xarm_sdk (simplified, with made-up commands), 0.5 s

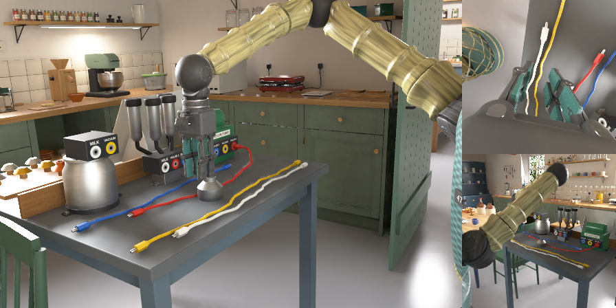R 725 -221 142, 0 0 -100, 77 -64 0, 32. Camera 627 769 433, 2 -97 -25, -100 -1 -4
arm.set_servo_cartesian([725.2, -221.1, 142.4, 179.9, -0.3, 50.4])
arm.set_gripper_position(244)

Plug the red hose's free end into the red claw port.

arm.set_servo_cartesian([745.4, -231.2, 134.5, 179.9, -0.4, 50.3])
